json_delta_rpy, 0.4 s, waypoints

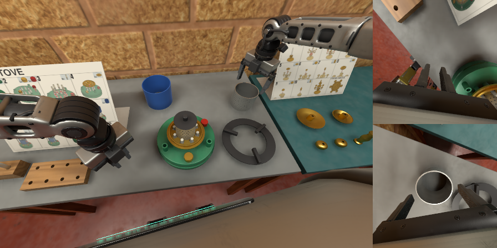R 514 -398 123, 0 0 -100, -91 -41 0, 110. L 305 133 111, 1 0 -100, 59 -80 0, 26. Base. Head -14 55. Camera 109 -17 521, 55 -14 -82, -24 -97 0

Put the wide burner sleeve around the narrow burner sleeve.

{"right": {"position": {"x": 2.1, "y": 2.5, "z": -44.4}}, "base": {"forward": -0.1, "left": 0.0, "turn_left": 0.0}}
